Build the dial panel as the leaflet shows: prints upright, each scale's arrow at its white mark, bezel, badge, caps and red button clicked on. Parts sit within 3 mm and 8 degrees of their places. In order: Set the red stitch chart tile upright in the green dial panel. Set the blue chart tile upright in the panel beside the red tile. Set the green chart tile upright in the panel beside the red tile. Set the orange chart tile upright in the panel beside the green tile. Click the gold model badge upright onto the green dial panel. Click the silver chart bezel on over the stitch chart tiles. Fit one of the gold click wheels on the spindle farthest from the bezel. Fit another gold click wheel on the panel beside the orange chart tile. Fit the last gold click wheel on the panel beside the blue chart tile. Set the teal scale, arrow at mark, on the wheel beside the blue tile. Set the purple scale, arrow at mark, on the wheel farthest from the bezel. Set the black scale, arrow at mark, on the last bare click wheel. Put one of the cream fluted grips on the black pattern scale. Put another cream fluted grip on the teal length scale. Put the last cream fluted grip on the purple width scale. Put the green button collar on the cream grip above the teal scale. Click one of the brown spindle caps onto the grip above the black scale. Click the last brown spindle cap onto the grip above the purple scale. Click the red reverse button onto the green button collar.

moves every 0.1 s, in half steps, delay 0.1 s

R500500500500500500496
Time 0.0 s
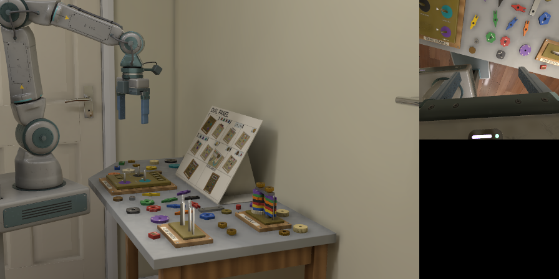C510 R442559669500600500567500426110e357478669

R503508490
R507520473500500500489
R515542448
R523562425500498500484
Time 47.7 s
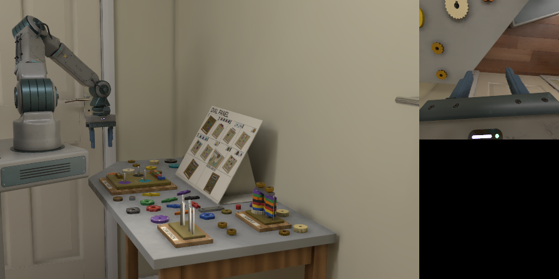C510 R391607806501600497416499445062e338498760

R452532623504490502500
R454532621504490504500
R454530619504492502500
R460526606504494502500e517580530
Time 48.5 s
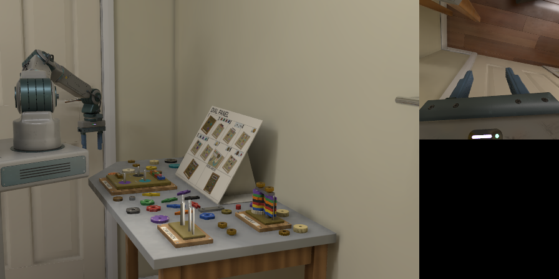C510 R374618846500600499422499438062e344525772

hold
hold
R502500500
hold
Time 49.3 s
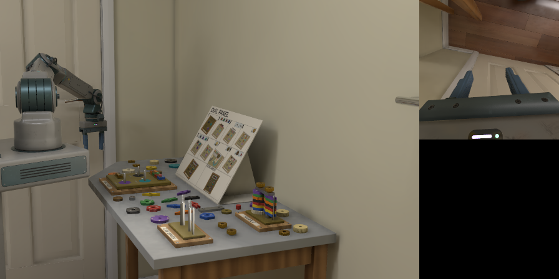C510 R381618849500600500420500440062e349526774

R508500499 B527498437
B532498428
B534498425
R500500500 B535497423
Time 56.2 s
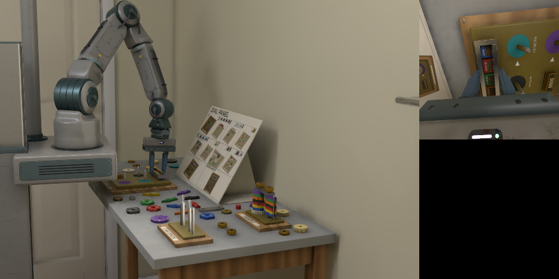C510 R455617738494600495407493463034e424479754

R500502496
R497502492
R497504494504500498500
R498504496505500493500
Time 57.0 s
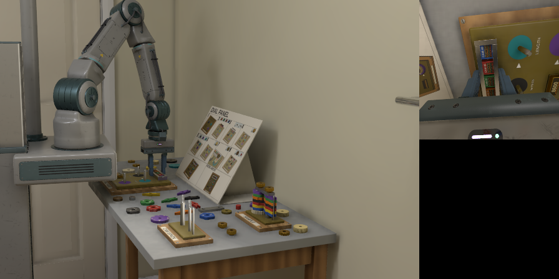C510 R455618738500600500407500463034e428476749

hold
R500508500
R500512500
R498516500
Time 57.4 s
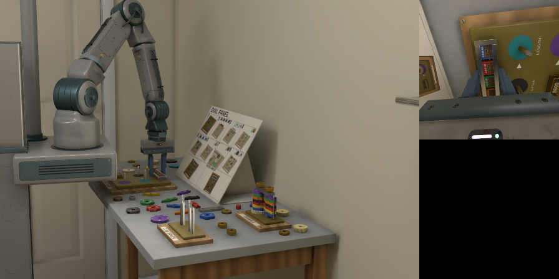C510 R455618738501600500407501463034e429476749

R498520500
R498520500
hold
R498514500
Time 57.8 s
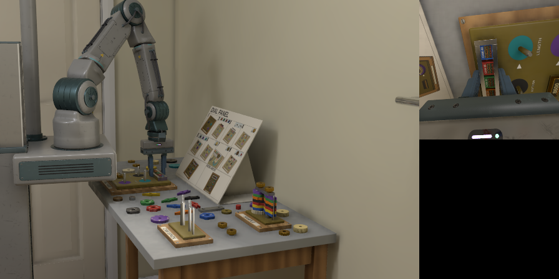C510 R455618738501600501407501463034e429476749

R498508500
R498504500
R498500500
R498498500
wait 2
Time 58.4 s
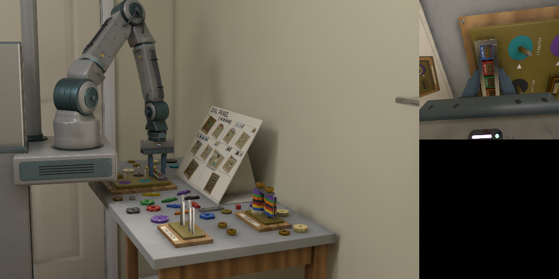C510 R455618738501600500407501463034e429476749

R498498500500500502511
hold
hold
hold
hold
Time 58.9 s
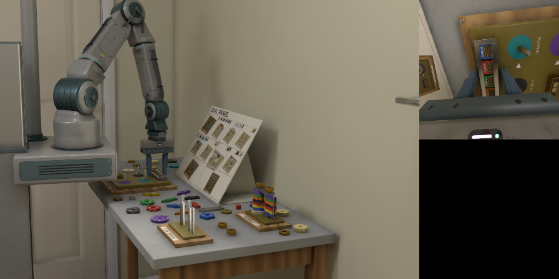C510 R455618738500600501407500463045e429476749

hold
R502476498
R509454489
R528438459
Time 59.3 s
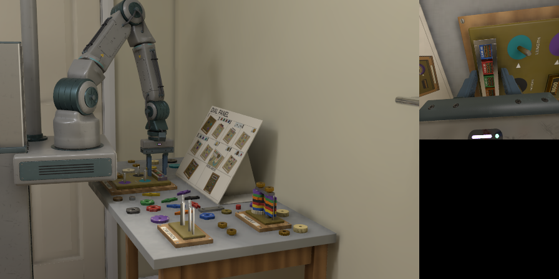C510 R455615738500600501407500463045e426473746

R551442425498498500500
R572458398e534482456
R579478388500496500500e560500458
R581492383
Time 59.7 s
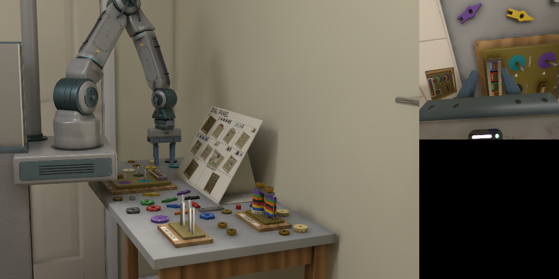C510 R466605722500600500408500462045e431468737

R581496383500496500500
R581496383500496500500
R583496385500496500500
R583496383498496500500
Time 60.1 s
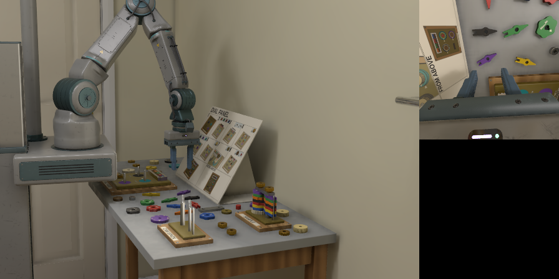C510 R482604699499600501409500459045e447472727

R583494385498496500500e570534455
R583490387500494500500e568536453
R587486389e563538449
R587480389500496498500e557536444
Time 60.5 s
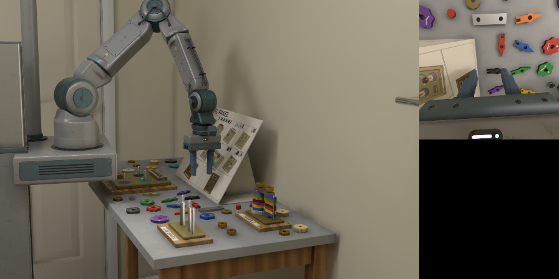C510 R499602676499600500410499456045e461479717

R588476391500496498500e552538441
R586472391500494498500
R583472389500494500500
R583470387
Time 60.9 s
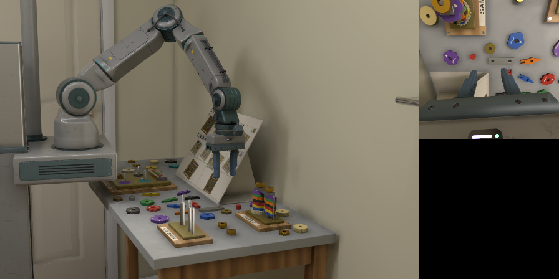C510 R517597654499600501412500453045e471487704

R583470387500496498500
R583476389500496498500e542558417
R583484387500494498500e539570410
R583504389
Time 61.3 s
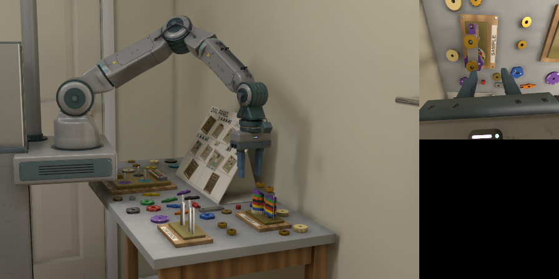C510 R533592632499600501413500451045e480499687

R580526392500496498500
R567564407500496498500
R553594428
R534608458500498498500
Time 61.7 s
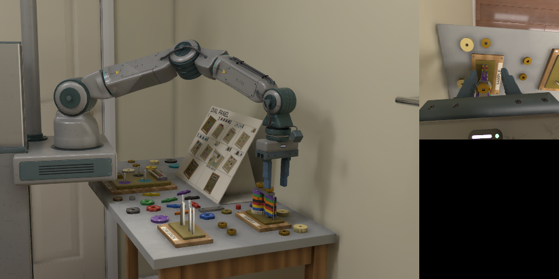C510 R548600611499600501414499448045e485521665

R520598478
R509572493498498498500
R506546497
R502520500
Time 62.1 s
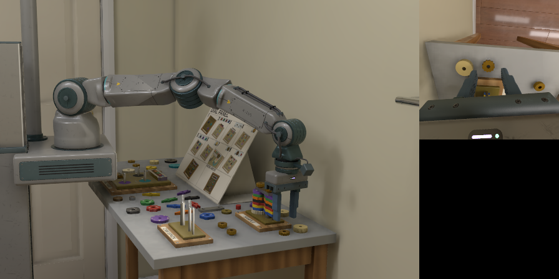C510 R552617607499600500415499447045e485535659

R500506500
hold
hold
R500508502500504500497
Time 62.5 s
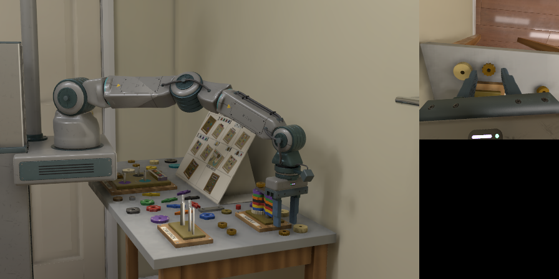C510 R552619607500600500415500447045e485535659

R498518504500508500500
R498526504500508500500
R498526502
R498522500502502500500
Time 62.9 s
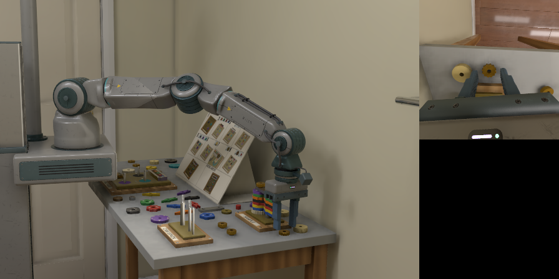C510 R552622607500600500413500451042e485537659

R500516500
hold
R500504502
hold
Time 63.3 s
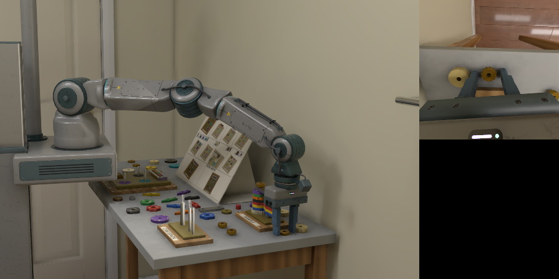C510 R551625607500600501413500451042e485539658

R500500502500500500460
R500500500500500500460
R500500500500500500472
hold
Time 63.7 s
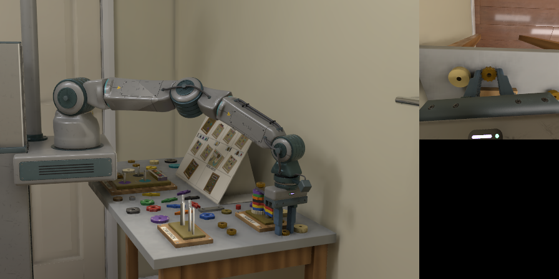C510 R551625607500600501413500451028e485539658

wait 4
R500482500
R500462500
R500438500e501462514
R500432500
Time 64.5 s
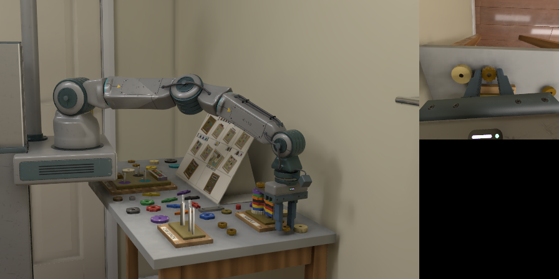C510 R551619607500600501413500451028e485535659

R500442500
R500462500
R500482500
hold
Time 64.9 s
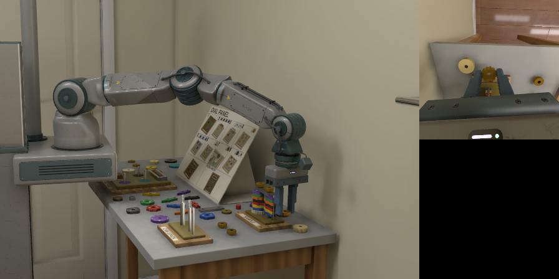C510 R552610607500600501413500451028e485530660

hold
hold
B496500500
B485500500
B469500500
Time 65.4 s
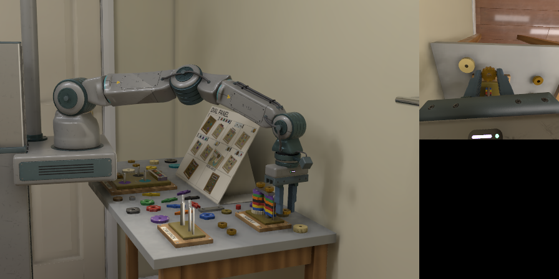C510 R550610607499600501413500451028e483530660

B454500500
B444500500
B440500500
B442500500
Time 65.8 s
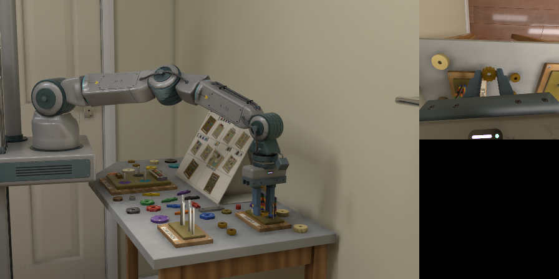C510 R530610601500600501413500451028e464530654

B451500500
B465500500
B482500500
hold
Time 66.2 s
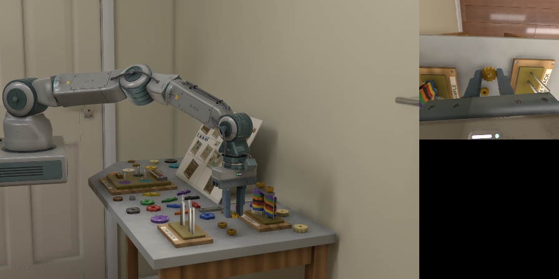C510 R515610597500600501413500451028e449530650

hold
hold
hold
hold
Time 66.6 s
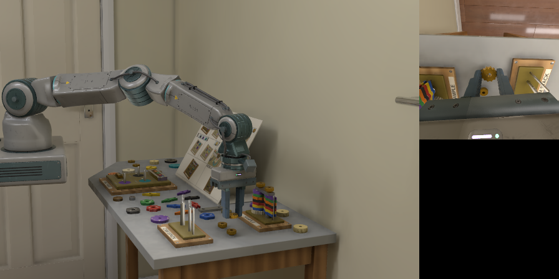C510 R515610597500600501413500451028e449530650

hold
R486498519
R470496541
R449492575500498500500
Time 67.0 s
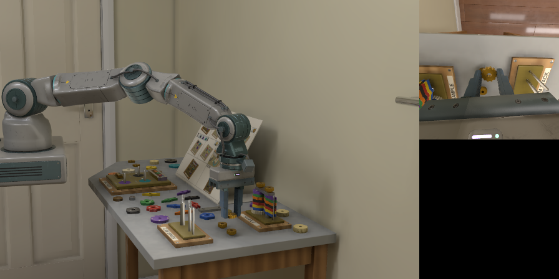C510 R513610601500600501413500451028e450524656

R431492595
R419490611500496500500
R413490615e473408609
R413490617500496502500
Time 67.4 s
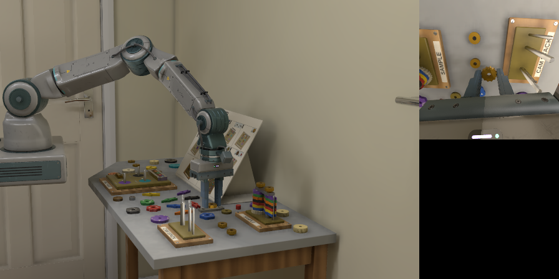C510 R498608621501600501414501450028e446505677

R415492617500496502500
R415490617500494502500
R413492617500494502500
R415492617e445440576
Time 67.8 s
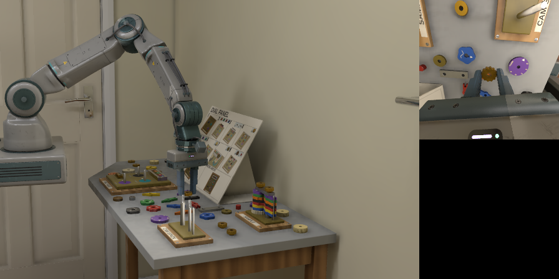C510 R481607645500600501416501446028e437490693

R417492617500496502500e441446572
R417492617500494500500e436448567
R415492617500494500500
R415492617500496502500
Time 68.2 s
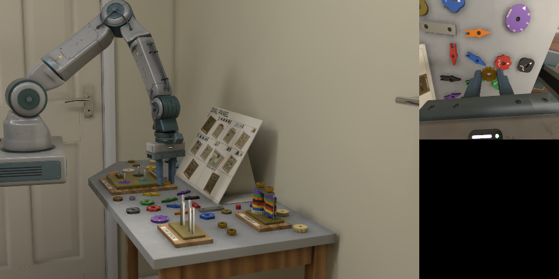C510 R464606668500600500417501444028e424478707

R417492617500496502500
R417494615500496500500
R415492615500496500500
R415492615500496502500e418472548
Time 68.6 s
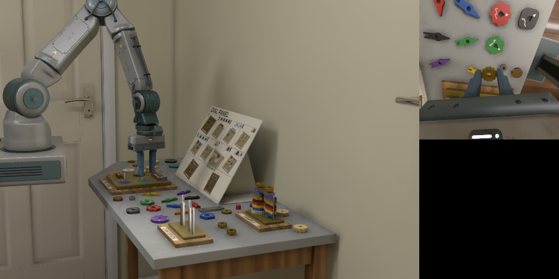C510 R446604691500600500419500441028e408470716

R419494615502496502500e418478548
R428502602502496500500e434486543
R440510582e453494533
R461520554e482504524
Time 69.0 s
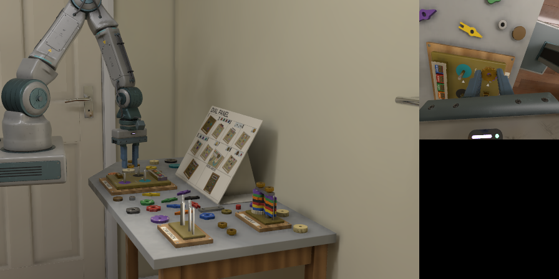C510 R431604712500600501420501439028e395467725

R479524528e503512514
R493516509e511508505
R498506502e506504499
Re502500498
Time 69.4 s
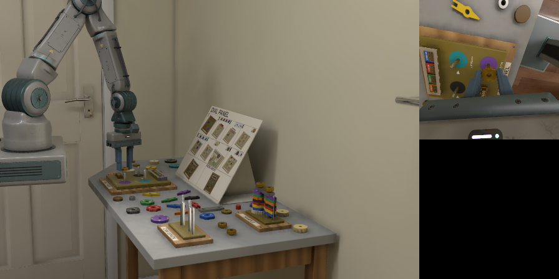C510 R429608715500600501420500440028e395468727

hold
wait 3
R502500500
hold
hold
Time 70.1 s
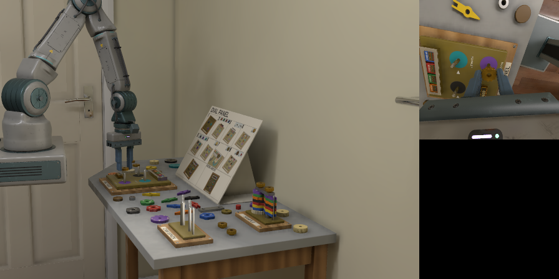C510 R429608715500600501420500439028e395469727

hold
R500504502498500500500
R498508504
R498510504
R498508500
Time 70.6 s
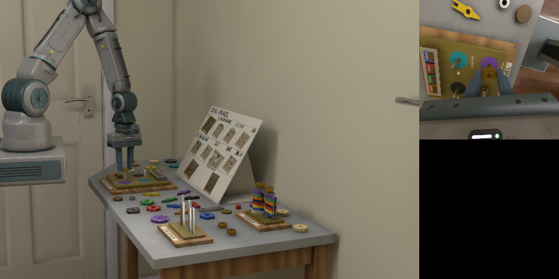C510 R429609716500600500420500439028e396470728

R500508498
R500510498
R500516500
R500520500
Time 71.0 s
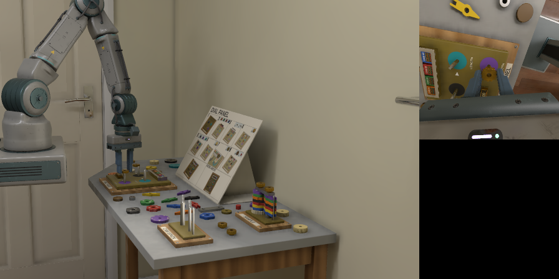C510 R429611716500600500420500440028e398471728

R500522500
R500524500
R500524500
R500522500
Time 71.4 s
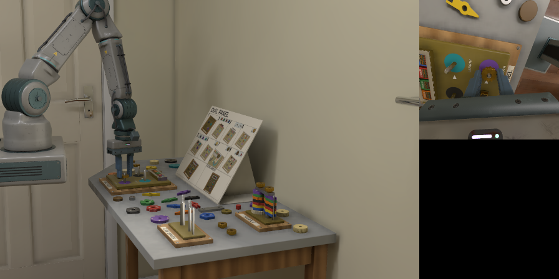C510 R429615716500600500420500440028e404474727

R500516500
R500510500
hold
R500502500
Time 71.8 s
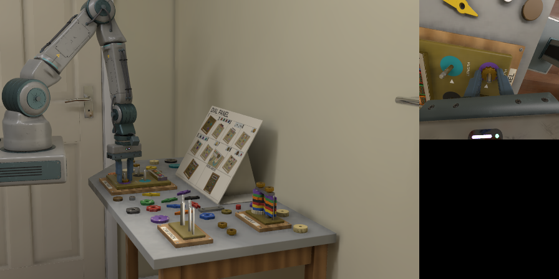C510 R429618716500600500420500439028e407475727

hold
hold
hold
R500500500500498500511
hold
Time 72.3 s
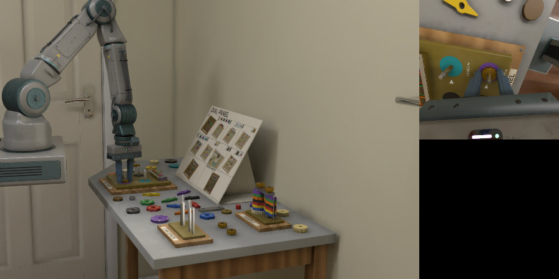C510 R429619716500600500420500440029e407475727

R500500500500500500500
hold
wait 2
R500476502
R499454512
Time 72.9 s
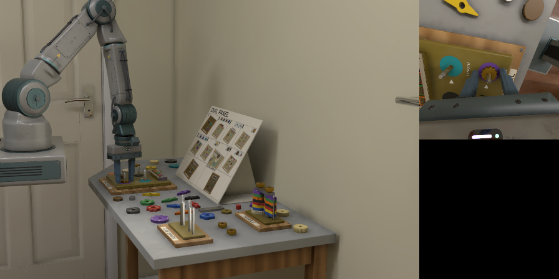C510 R429619716500600500421500439039e406475727

R497436549
R493438587500500500503
R492456621
R491482636
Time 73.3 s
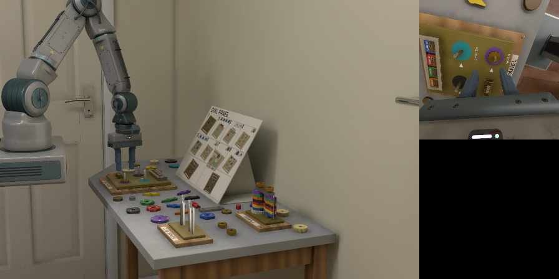C510 R428607728500600500421500439042e386470735

R492504639e433540573
R490514642
R488520642
R490522640500500500504
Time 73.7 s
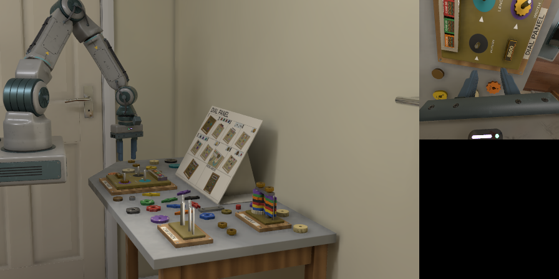C510 R425607756500600500421499439042e373479749

R492522639
R492520639502502500500
R490520640e471570549
R490522640
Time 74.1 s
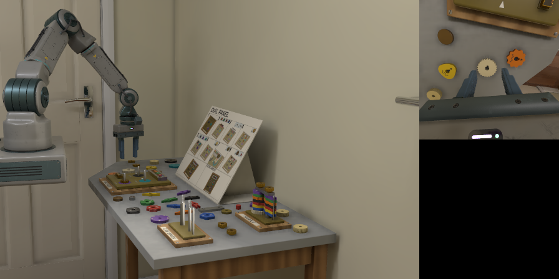C510 R423611784499600499420499440046e367492759

R490522640
R492520638
R494518621
R494516601
